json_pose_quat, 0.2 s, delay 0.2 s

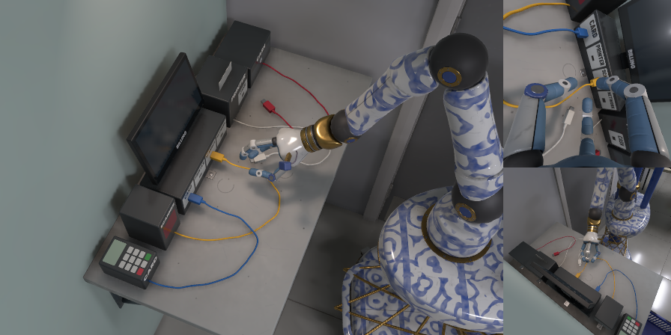R 542 -132 94, 84 7 -54, 34 -84 42, 35, tips 0 -26 146, 21 12 146, -22 13 147. Camera 493 611 1300, 3 -51 -86, -100 -6 0
{"arm": {"position": [0.542, -0.132, 0.094], "rotation": [0.106, 0.838, 0.260, 0.469], "gripper": 0.035, "thumb": [0.000, -0.026, 0.146], "index": [0.021, 0.012, 0.146], "middle": [-0.022, 0.013, 0.147]}}

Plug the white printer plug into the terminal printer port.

{"arm": {"position": [0.493, -0.195, 0.068], "rotation": [0.050, 0.800, 0.359, 0.478]}}
